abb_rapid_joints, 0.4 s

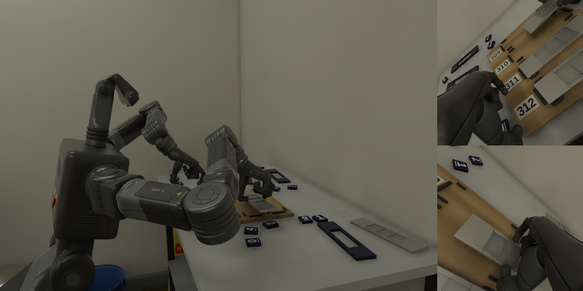R joints 108 67 -71 127 69 -93 66, 483 -279 48, 0 0 -100, 98 -18 0, 28, tips 17 18 107, 16 77 108, 6 45 63, -10 42 57, -22 42 51. L joints 130 21 -89 132 78 -82 96, 372 -22 48, -1 -3 -100, -95 32 0, 38, tips 15 -10 113, 15 -83 114, 6 -44 74, -10 -40 66, -22 -39 59. Torso joints 135. Base. Camera -46 -1084 404, 45 88 -19, 89 -46 -3
T_ROB_R: MoveAbsJ [107.5,67.4,-71.4,126.9,69.3,-92.7,65.9], vmax, fine, tool0;
T_ROB_R: g_MoveTo 27.5;
T_ROB_R: Set_thumb [17.1,18.2,107.5];
T_ROB_R: Set_index [16.3,76.9,108.1];
T_ROB_R: Set_middle [6.4,44.5,63.3];
T_ROB_R: Set_ring [-9.8,41.5,56.8];
T_ROB_R: Set_little [-22.0,41.5,51.3];
T_ROB_L: MoveAbsJ [129.9,21.5,-88.5,132.0,77.8,-82.4,96.3], vmax, fine, tool0;
T_ROB_L: g_MoveTo 38.1;
T_ROB_L: Set_thumb [15.1,-10.4,113.4];
T_ROB_L: Set_index [15.1,-83.2,114.3];
T_ROB_L: Set_middle [6.0,-43.8,74.0];
T_ROB_L: Set_ring [-10.3,-40.2,65.7];
T_ROB_L: Set_little [-21.7,-39.0,59.2];
Set_torso [134.7];
Set_base [0.0,0.0,0.0];

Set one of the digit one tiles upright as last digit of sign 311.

T_ROB_R: MoveAbsJ [108.0,53.1,-73.6,126.9,66.4,-99.2,78.9], vmax, fine, tool0;
T_ROB_R: g_MoveTo 12.7;
T_ROB_R: Set_thumb [16.9,28.9,104.0];
T_ROB_R: Set_index [18.1,64.9,104.2];
T_ROB_R: Set_middle [6.4,45.4,62.4];
T_ROB_R: Set_ring [-9.8,42.5,55.8];
T_ROB_R: Set_little [-21.5,41.2,51.4];
T_ROB_L: MoveAbsJ [127.9,32.8,-91.8,138.3,74.3,-79.9,88.9], vmax, fine, tool0;
T_ROB_L: g_MoveTo 37.8;
T_ROB_L: Set_thumb [15.0,-10.9,112.6];
T_ROB_L: Set_index [15.2,-83.1,114.3];
T_ROB_L: Set_middle [6.0,-43.9,74.0];
T_ROB_L: Set_ring [-10.3,-40.2,65.4];
T_ROB_L: Set_little [-21.3,-39.4,59.0];
Set_torso [133.8];
Set_base [0.0,0.1,0.0];
